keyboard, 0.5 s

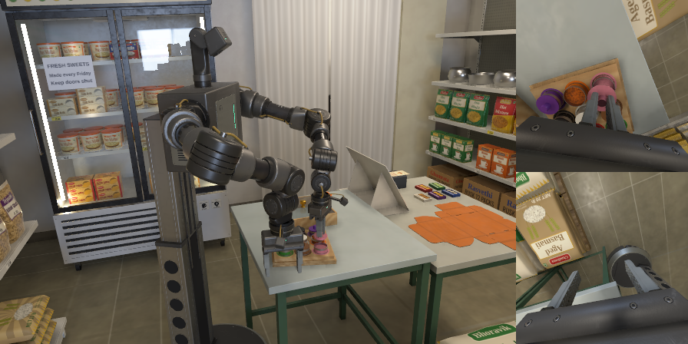R 40 609 943, 0 100 0, -99 0 -13, 80. L 200 680 1291, 0 100 0, -49 0 -87, 15. Camera 786, -2 31 95, 100 5 0

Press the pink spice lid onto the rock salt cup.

R> d14 w8 q2 L> d3 f10 w10 q2 x15
